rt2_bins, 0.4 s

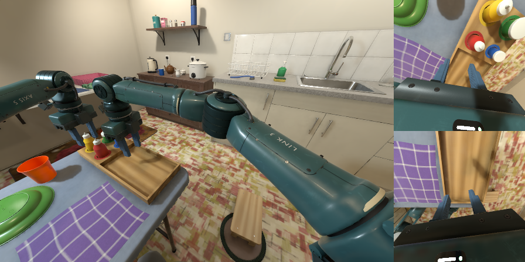R 518 90 166, 0 0 -100, 83 -55 0, 44. L 621 257 170, 0 1 -100, 84 -54 -1, 44. Base. Camera 115 -26 470, 80 -24 -55, -29 -96 0

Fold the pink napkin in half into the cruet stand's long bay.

0 128 128 128 128 128 127 154 128 128 128 128 128 128 153 129 138 147
